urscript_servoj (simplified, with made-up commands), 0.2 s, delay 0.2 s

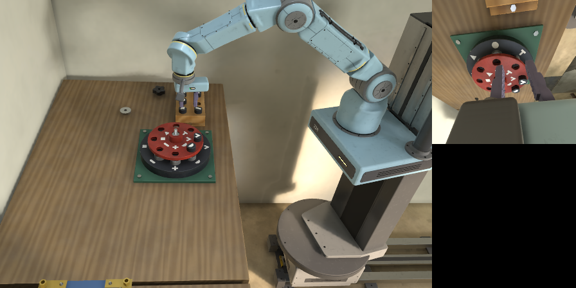R joints 3 49 -18 77 -3 66 56, 656 -140 142, 0 0 -100, -99 14 0, 34. Torso joints 580. Camera 926 880 880, -28 -71 -65, -95 30 7
servoj([0.0573, 0.8476, -0.3092, 1.3517, -0.0437, 1.1556, 0.9725])
rq_move(136)
set_torso([0.580])

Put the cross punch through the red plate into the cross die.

servoj([0.2793, 0.9205, -0.1540, 1.2956, -0.1569, 1.1039, 0.3983])
